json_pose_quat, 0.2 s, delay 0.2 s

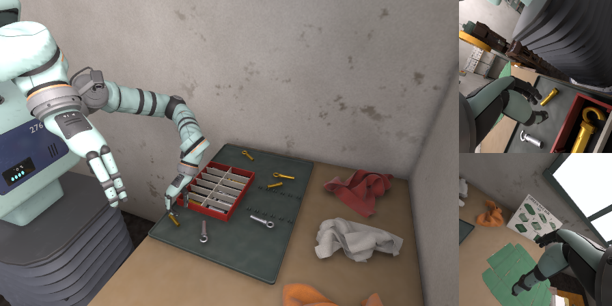R 437 -98 1183, 0 0 -100, 89 -45 0, 81, tips 13 -10 103, 18 89 104, 3 90 105. L 370 164 850, 14 -7 -99, 41 91 0, 23, tips 12 -22 104, 20 -57 105, 5 -57 106. Camera 734 -326 1439, -30 77 -56, 94 34 -4
{"right": {"position": [0.437, -0.098, 1.183], "rotation": [0.002, 0.852, 0.523, 0.000], "gripper": 0.081, "thumb": [0.013, -0.010, 0.103], "index": [0.018, 0.089, 0.104], "middle": [0.003, 0.090, 0.105]}, "left": {"position": [0.370, 0.164, 0.850], "rotation": [0.078, 0.211, 0.974, -0.019], "gripper": 0.023, "thumb": [0.012, -0.022, 0.104], "index": [0.020, -0.057, 0.105], "middle": [0.005, -0.057, 0.106]}}

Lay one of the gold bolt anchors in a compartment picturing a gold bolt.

{"right": {"position": [0.436, -0.099, 1.183], "rotation": [0.001, 0.852, 0.523, 0.000]}, "left": {"position": [0.364, 0.138, 0.839], "rotation": [0.003, 0.268, 0.963, -0.001], "thumb": [0.013, -0.021, 0.104]}}
